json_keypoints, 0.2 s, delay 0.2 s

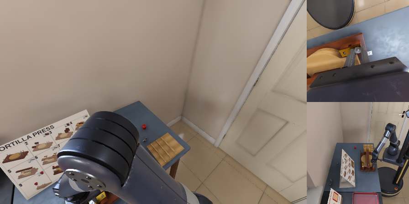R 237 360 889, 0 0 -100, -40 92 0, 20. Base. Camera 24 133 1566, 76 -20 -61, -25 -97 0
{"arm": {"points": [236.7, 360.4, 1009.3, 244.5, 341.9, 889.3, 228.6, 378.7, 889.3]}, "base": [0.0, 0.0, 0.000]}

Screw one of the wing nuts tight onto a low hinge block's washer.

{"arm": {"points": [237.0, 359.5, 1007.4, 247.7, 334.2, 887.4, 225.8, 384.8, 887.4]}, "base": [0.2, -0.2, 0.000]}
